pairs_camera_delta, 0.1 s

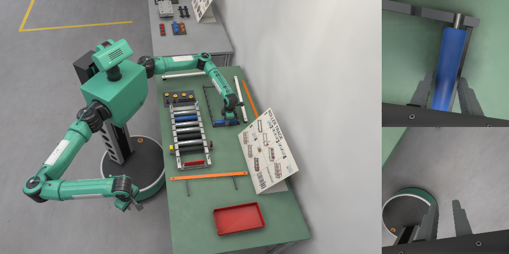R -283 367 1165, -3 60 80, -51 68 -53, 22. L 243 -41 1702, -3 60 80, 15 79 -59, 39. Base. Camera 1350, 3 -61 -80

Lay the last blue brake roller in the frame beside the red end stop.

R: position x=+0 y=+0 z=+0 rotation rx=+0.1 ry=+0.0 rz=+0.0 | L: position x=+0 y=+2 z=+3 rotation rx=+0.0 ry=+0.1 rz=-0.1 | base forward=+0 left=+0 turn_left=+0.0
